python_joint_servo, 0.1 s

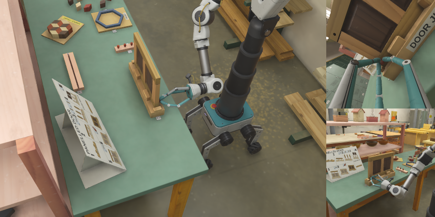R joints 36 -1 -119 53 -44 -88 -45, 562 115 76, 100 -1 0, 0 0 -100, 8, tips 0 -7 200, 10 7 201, -11 0 200. Torso joints 525. Base. Camera 1004 1026 1374, -26 -53 -80, -93 37 6
arm.servo_j([0.636, -0.024, -2.086, 0.920, -0.765, -1.541, -0.782])
arm.gripper.move(0.008)
arm.move_thumb(0.000, -0.007, 0.200)
arm.move_index(0.010, 0.007, 0.201)
arm.move_middle(-0.011, 0.000, 0.200)
torso.move(0.525)
base.move(0.000, 0.000, 0.000)

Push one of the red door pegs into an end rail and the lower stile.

arm.servo_j([0.627, -0.021, -2.087, 0.932, -0.769, -1.554, -0.789])
arm.gripper.move(0.013)
arm.move_thumb(0.000, -0.009, 0.200)
arm.move_index(0.011, 0.010, 0.201)
arm.move_middle(-0.013, 0.003, 0.201)
